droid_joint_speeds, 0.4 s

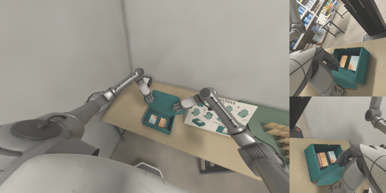R joints 38 30 -35 90 82 -82 -84, 612 -101 970, 21 16 -96, -54 84 2, 64, tips 12 11 134, 25 91 135, 6 91 136, -11 92 131. L joints 39 30 -26 80 84 -95 -102, 631 181 970, 19 -20 -96, 66 75 -2, 63, tips 12 -11 134, 25 -91 136, 7 -90 135, -11 -92 131. Torso joints 917. Base. Camera 131 26 1612, 61 22 -76, 33 -94 0

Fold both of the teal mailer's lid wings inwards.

[-0.18, 0.01, 0.02, 0.28, -0.34, 0.24, 0.52, 0.39, 0.000, 0.000, 0.000, 0.000, 0.000, 0.000, 0.000, 0.000, 0.000, 0.000, 0.000, 0.000, -0.21, 0.02, 0.08, 0.34, -0.19, 0.27, 0.49, 0.39, 0.000, 0.000, 0.000, 0.000, 0.000, 0.000, 0.000, 0.000, 0.000, 0.000, 0.000, 0.000, 0.000, 0.000, 0.000, 0.000]
